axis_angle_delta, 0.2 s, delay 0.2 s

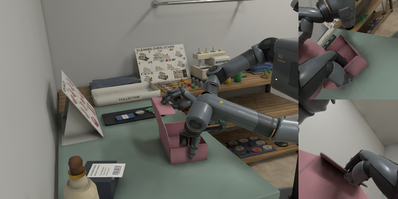R 680 49 203, 95 0 -30, 30 0 95, 3, tips 16 39 122, 24 58 125, 6 59 127, -13 42 57. L 616 167 37, 10 1 -100, 2 100 2, 7, tips 17 -34 123, 24 -57 124, 6 -57 123, -14 -43 56. Base. Camera 865 1033 581, -11 -94 -33, -99 14 -5

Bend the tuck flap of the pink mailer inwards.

right position: -4.8 -1.3 3.3; rotation: -0.01 1.00 0.01 3.7; gripper: 1.9; thumb: 0.0 -1.1 0.1; index: 0.1 1.0 0.0; middle: 0.0 1.0 -0.2; ring: 0.0 -0.1 0.3
left position: 0.1 -0.7 1.8; rotation: -0.97 -0.13 0.19 2.7; gripper: 2.2; thumb: 0.0 1.0 0.0; index: 0.1 -1.0 0.1; middle: 0.0 -0.9 0.0; ring: 0.0 0.1 0.3
base: 0.0 0.0 0.0
